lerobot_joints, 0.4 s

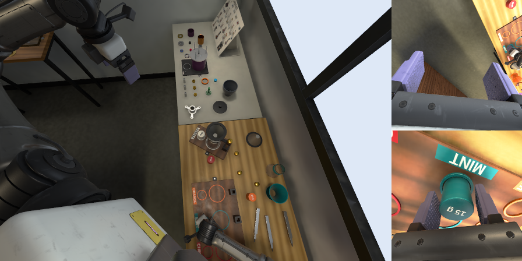R joints 25 28 -113 101 14 -67 117, 109 -107 50, 0 0 -100, 20 98 0, 54. L joints 8 90 12 133 104 -105 45, 313 410 622, 0 0 -100, 0 -100 0, 94. Torso joints 639. Base. Head 40 69. Camera 203 36 962, 28 23 -93, 64 -77 0
{"right_j1.pos": 25.1, "right_j2.pos": 28.2, "right_j3.pos": -113.0, "right_j4.pos": 100.9, "right_j5.pos": 14.0, "right_j6.pos": -66.7, "right_j7.pos": 116.7, "right_grip.pos": 58, "left_j1.pos": 8.3, "left_j2.pos": 89.7, "left_j3.pos": 11.6, "left_j4.pos": 133.0, "left_j5.pos": 103.6, "left_j6.pos": -104.7, "left_j7.pos": 44.8, "left_grip.pos": 100, "t1.pos": 639.1, "forward.pos": 0.0, "left.pos": 0.0, "turn_left.pos": 0.0, "pan.pos": 39.9, "tilt.pos": 68.8}

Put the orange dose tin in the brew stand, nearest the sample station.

{"right_j1.pos": 25.3, "right_j2.pos": 28.6, "right_j3.pos": -112.9, "right_j4.pos": 102.3, "right_j5.pos": 14.0, "right_j6.pos": -67.6, "right_j7.pos": 116.7, "right_grip.pos": 61, "left_j1.pos": 8.3, "left_j2.pos": 89.7, "left_j3.pos": 11.6, "left_j4.pos": 133.0, "left_j5.pos": 103.7, "left_j6.pos": -104.6, "left_j7.pos": 44.8, "left_grip.pos": 100, "t1.pos": 639.1, "forward.pos": 0.0, "left.pos": 0.0, "turn_left.pos": 0.0, "pan.pos": 39.9, "tilt.pos": 68.7}
